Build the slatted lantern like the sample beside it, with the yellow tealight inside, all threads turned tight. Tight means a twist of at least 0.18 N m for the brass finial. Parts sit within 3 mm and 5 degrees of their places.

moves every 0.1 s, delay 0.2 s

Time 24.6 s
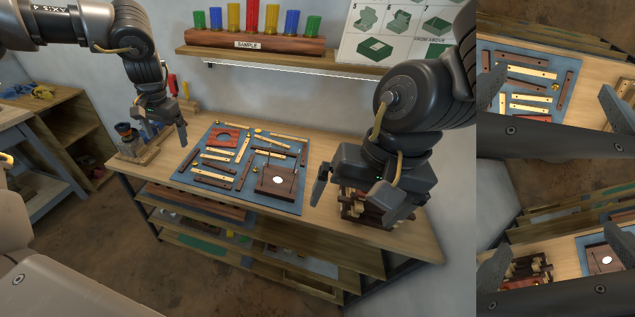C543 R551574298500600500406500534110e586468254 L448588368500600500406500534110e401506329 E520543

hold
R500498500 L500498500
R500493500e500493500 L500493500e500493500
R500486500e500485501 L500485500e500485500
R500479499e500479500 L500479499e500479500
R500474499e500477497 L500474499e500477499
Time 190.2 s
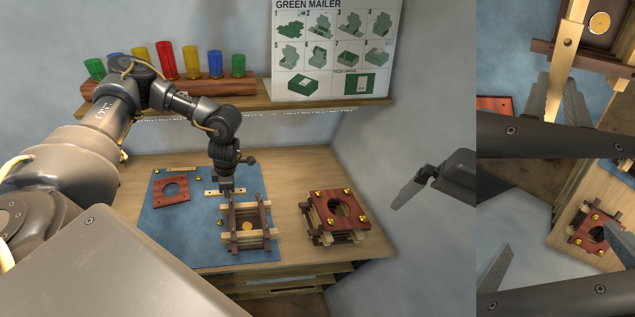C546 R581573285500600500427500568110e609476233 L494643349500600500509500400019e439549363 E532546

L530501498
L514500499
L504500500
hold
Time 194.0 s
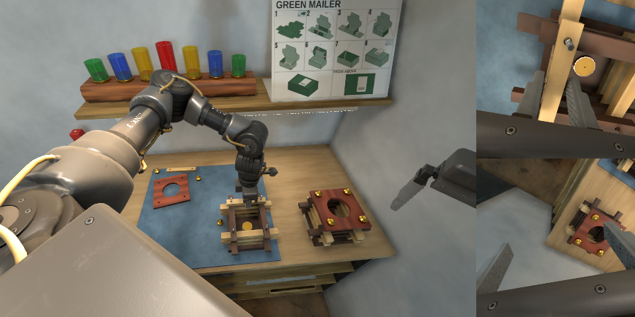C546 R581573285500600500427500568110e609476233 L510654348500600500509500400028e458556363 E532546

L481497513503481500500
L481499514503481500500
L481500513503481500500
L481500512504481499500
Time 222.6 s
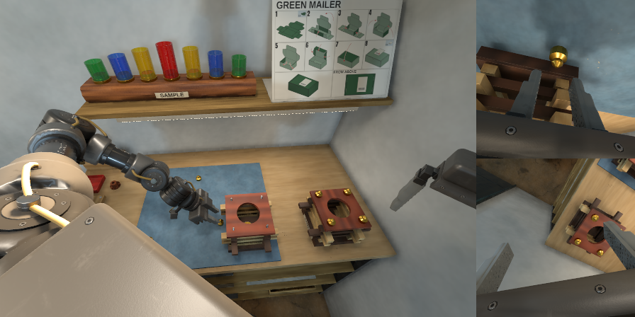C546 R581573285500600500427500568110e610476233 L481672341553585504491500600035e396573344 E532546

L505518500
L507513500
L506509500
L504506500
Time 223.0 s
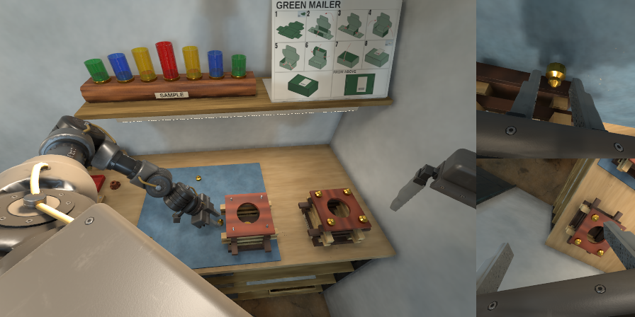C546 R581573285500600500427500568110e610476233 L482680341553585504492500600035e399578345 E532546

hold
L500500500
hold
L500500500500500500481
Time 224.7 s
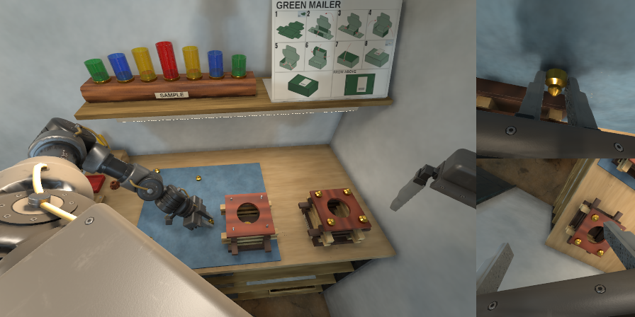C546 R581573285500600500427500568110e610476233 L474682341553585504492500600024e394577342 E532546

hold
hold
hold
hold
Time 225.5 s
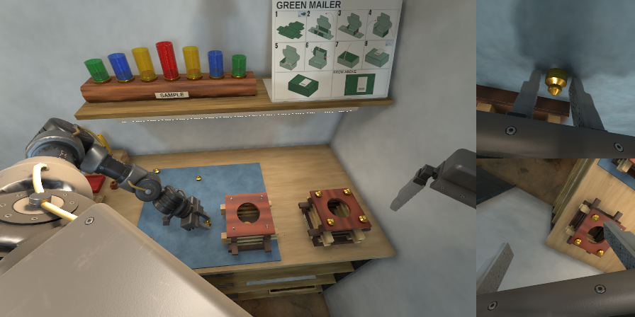C546 R581573285500600500427500568110e610476233 L472683340551586504492500600034e393577341 E532546

L500502500498500521500
L500502500498500521500
L499501500498500521500
L498501500499500520500
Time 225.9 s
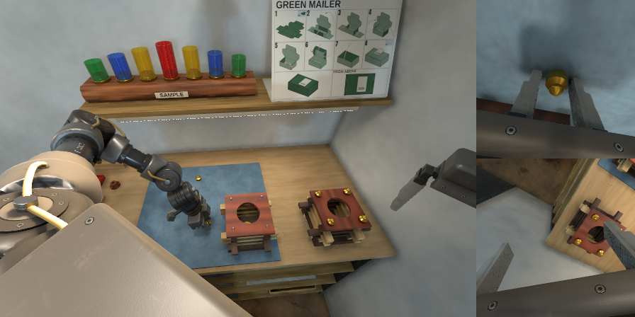C546 R581573285500600500427500568110e609476233 L472684340525597502491500600034e404576349 E532546

L499500501499500515500
L499500500500500508500
L499500499500500503500
hold
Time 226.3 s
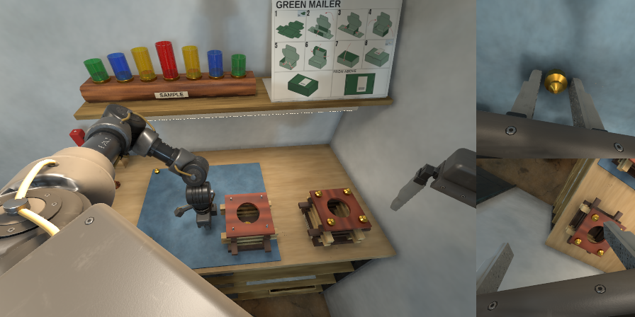C546 R581573285500600500427500568110e609476233 L471684340502600500491500600034e422576356 E532546

L499500500500500500481
hold
hold
L501500500
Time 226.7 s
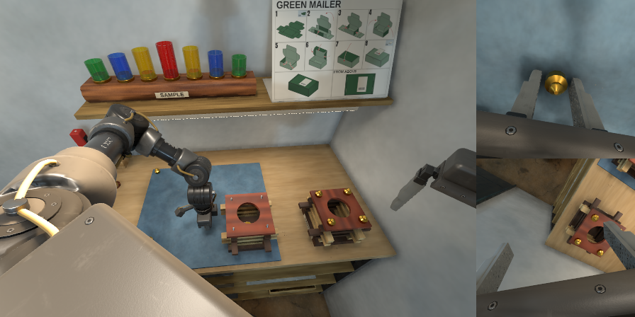C546 R581573285500600500427500568110e610476233 L471684340500600500491500600034e425577357 E532546

hold
hold
hold
hold
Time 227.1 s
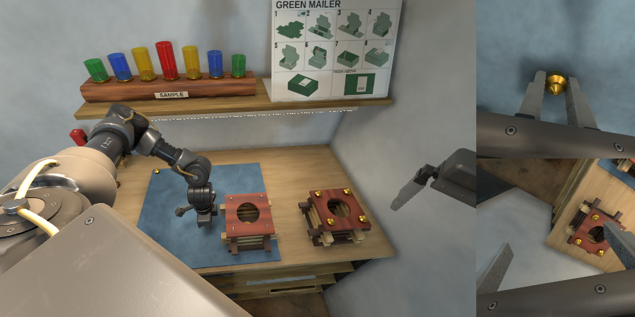C546 R581573285500600500427500568110e609476233 L471684340500600500491500600024e424577357 E532546

hold
L500490500
L501478500e499484504
L505463501e501474507
L509452502
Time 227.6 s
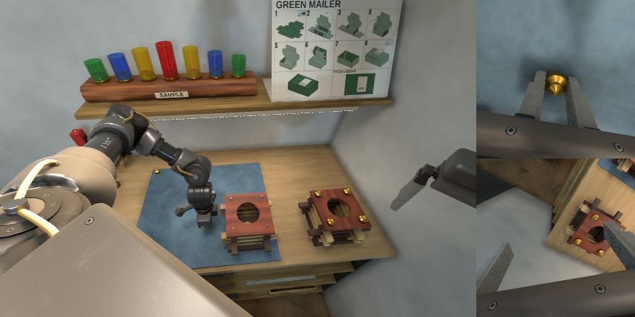C546 R581573285500600500427500568110e610476233 L471684340500600500491500600024e424576357 E532546

L513447503
L516447504
L521449505
L528454507e525467508
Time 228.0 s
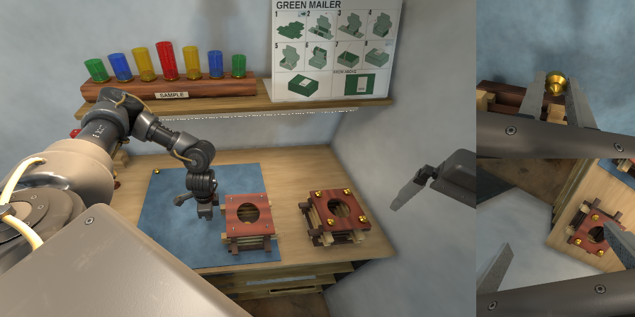C546 R581573285500600500427500568110e610476233 L475665341501600501491500600024e425564360 E532546

L538465509
L544476510
L540487509
L529495507
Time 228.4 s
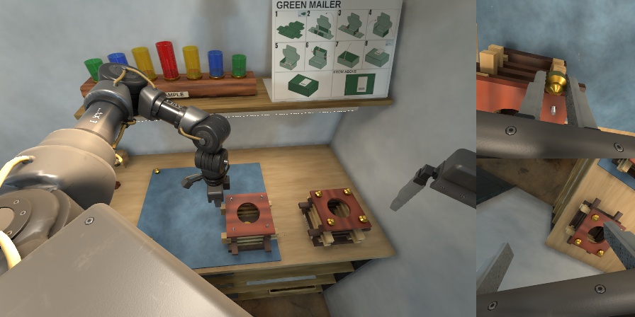C546 R581573285500600500427500568110e610476233 L486646344500600500491500600024e435551363 E532546

L514500503
hold
hold
hold
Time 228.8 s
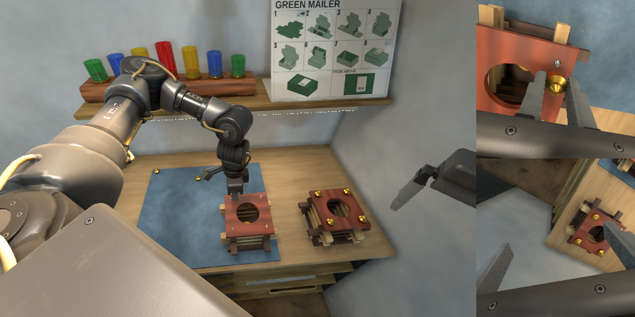C546 R581573285500600500427500568110e609476233 L498642347500600500491500600024e445549364 E532546

hold
L500500500
L498501500
L495502499
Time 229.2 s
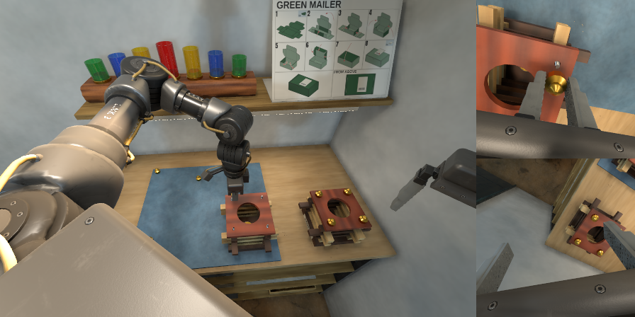C546 R581573285500600500427500568110e610476233 L498643347500600500491500600024e446549364 E532546

L494503499
L494503499
L495503500
L496503500
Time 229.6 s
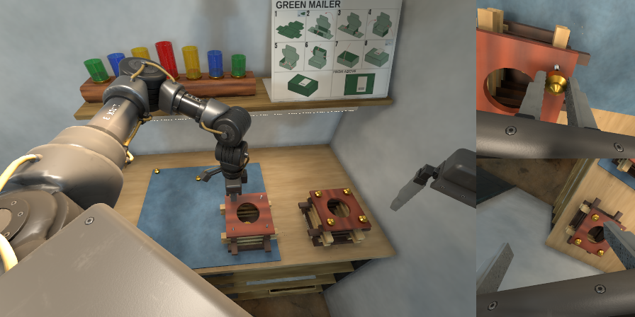C546 R581573285500600500427500568110e609476233 L497643347500600500491500600024e444550364 E532546

L497503499
L499504499
L500504500
L500504500
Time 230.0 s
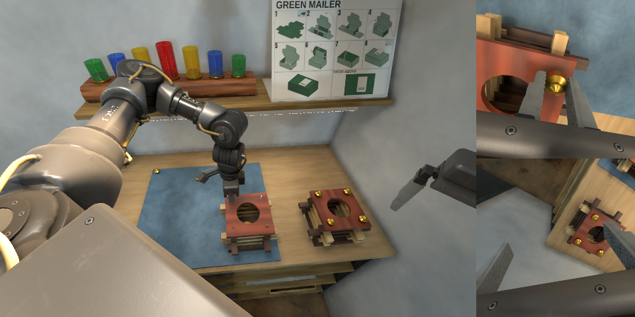C546 R581573285500600500427500568110e609476233 L495645347500600500491500600024e443551364 E532546

L500505500
L500505500
L500504500
L500500500
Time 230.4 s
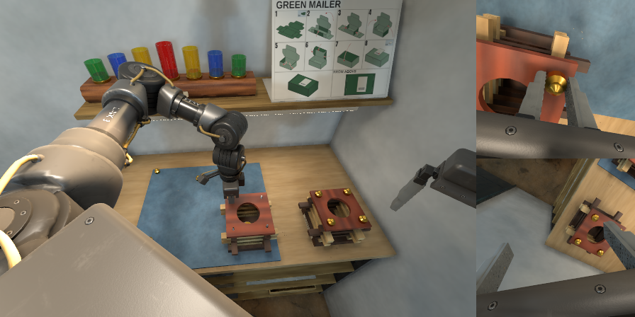C546 R581573285500600500427500568110e610476233 L495647347500600500491500600024e443553364 E532546

hold
hold
hold
hold
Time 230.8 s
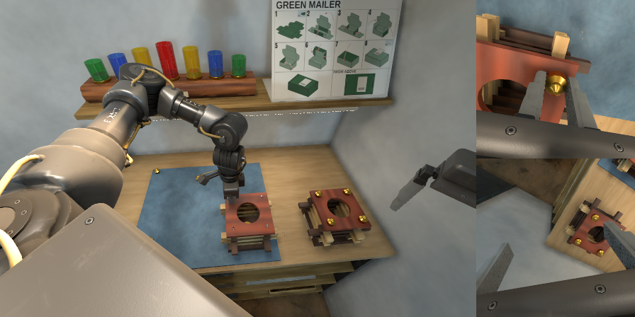C546 R581573285500600500427500568110e610476233 L495647347500600500491500600024e443553364 E532546

hold
L500500500500522500500
L500500500500544500500
L500500500500553500500
L500501500500553500500e503495500
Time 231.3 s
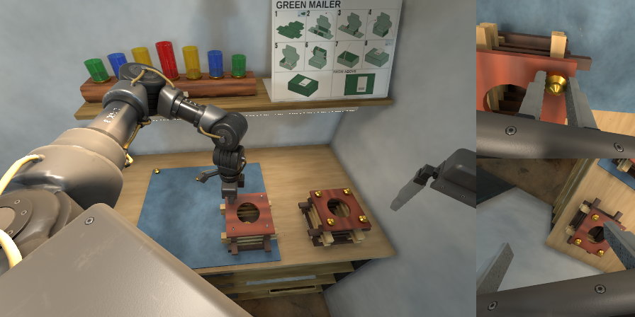C546 R581573285500600500427500568110e610476233 L495647347500600500512500599024e443553364 E532546

L500501500500554500500
L500501500500554500500
L499501500500554500500
L499501500500554500500e503495501
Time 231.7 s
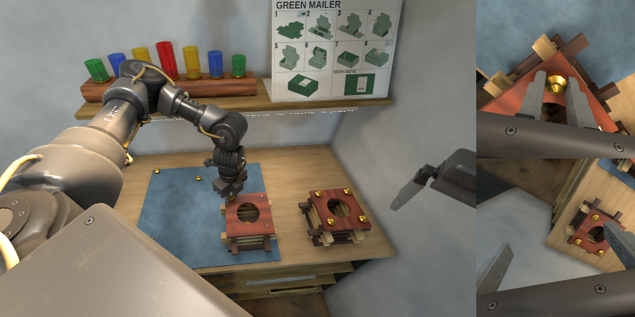C546 R581573285500600500427500568110e610476233 L495647347500600500579500562024e444551364 E532546

L499501500500554500500
L499501500500554500500
L499501500500554500500
L499501500500554500500e503496500
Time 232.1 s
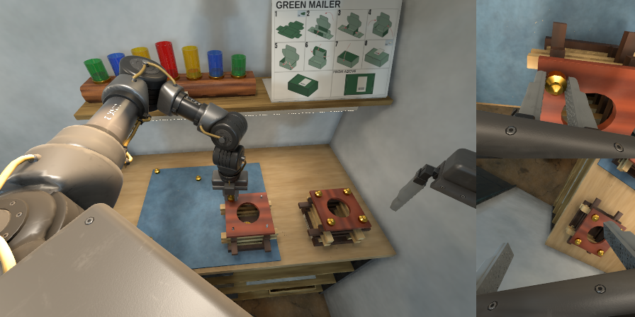C546 R581573285500600500427500568110e609476233 L495647347500600500600500498024e444549364 E532546

L499501500500553500500
L499501500500554500500
L499501500500555500500
L499501500500554500500e503496500
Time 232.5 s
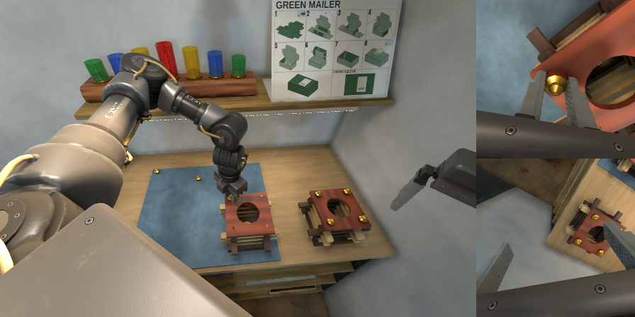C546 R581573285500600500427500568110e609476233 L495647347500600500570500428024e445548364 E532546

L499501500500554500500
L499501500500551500500
L499501500500540500500e502495500
L499501500500527500500
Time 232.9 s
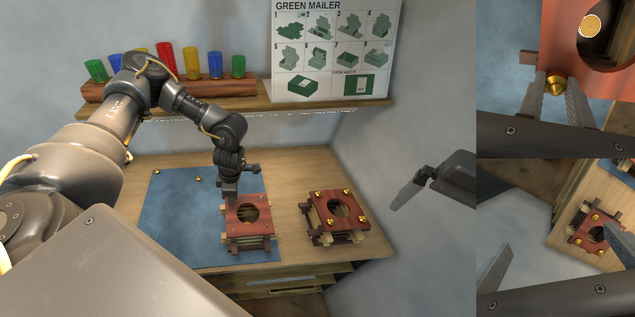C546 R581574285500600500427500568110e610476233 L495648347500600500489500401024e446547364 E532546

L499501500500520500500
L499501500500518500500
L499501500500517500500
L499501500500520500500
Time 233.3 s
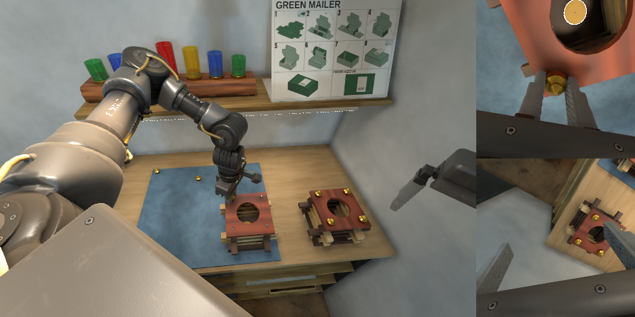C546 R581573285500600500427500568110e609476233 L495647347500600500451500413024e447545364 E532546

L499501500500532500500
L499501500500545500500
L499501500500552500500e503494500
L499502500500546500510
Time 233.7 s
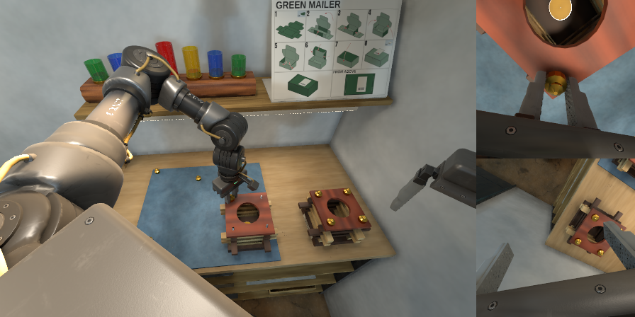C546 R581573285500600500427500568110e609476233 L495648347500600500421500438024e447545364 E532546

L499501500500509500509
L499501500500468500500
L500501500500447500500
L500500500500443500500e498504500
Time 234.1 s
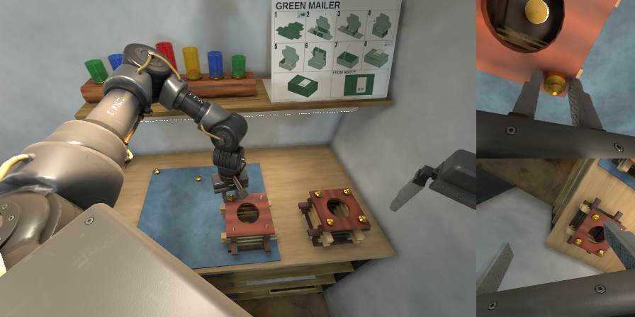C546 R581574285500600500427500568110e610476233 L495648347500600500405500469034e448544364 E532546

L501499500500442500500
L501499500500442500500
L500499500500442500500e497502500
L500500500500443500500
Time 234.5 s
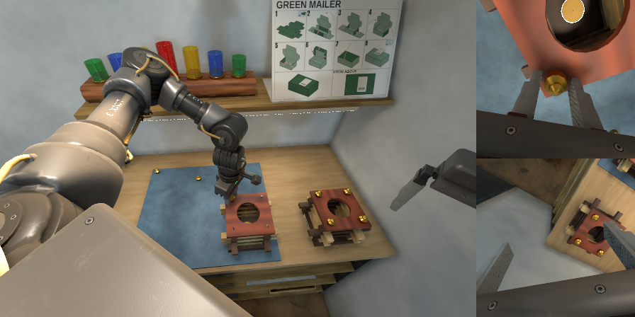C546 R581573285500600500427500568110e610476233 L495648347500600500459500409033e447545364 E532546

L500500500500443500500
L500500500500442500500
Re500500501 L500499500500442500500e499503500
L500500499500442500500
